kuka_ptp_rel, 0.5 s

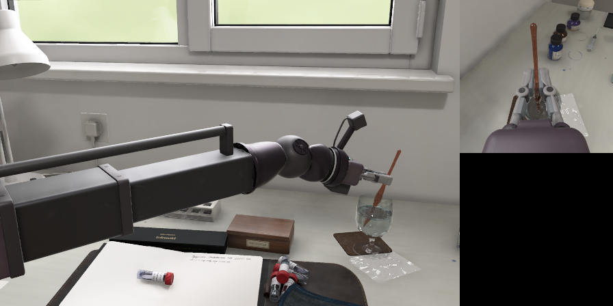R joints -4 118 183 -44 -25 47, 1009 9 148, 92 -23 -31, -24 -97 -1, 5. Torso joints 458. Camera 360 -555 459, 47 83 -30, 87 -50 -1

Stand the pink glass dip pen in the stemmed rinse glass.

PTP_REL {A1 0.45, A2 4.1, A3 3.9, A4 6.52, A5 -2.26, A6 -5.66}
GRIP(0.0)
